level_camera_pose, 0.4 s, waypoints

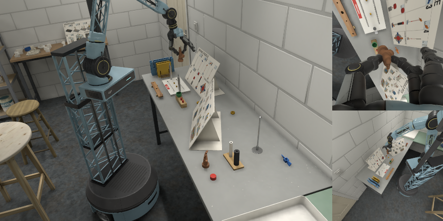R 33 656 1871, 19 98 0, 98 -19 -1, 18, tips 0 -24 175, 30 95 176, 0 17 177, -30 95 176. Base. Camera 1034, -6 52 85, 99 11 0
R508664718519598500598481499018t500500500i500500500m500500500r500500500 B500500500

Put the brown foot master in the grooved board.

R508664718519598500598481499003t500514495i500499500m500480491r500499500 B526503614
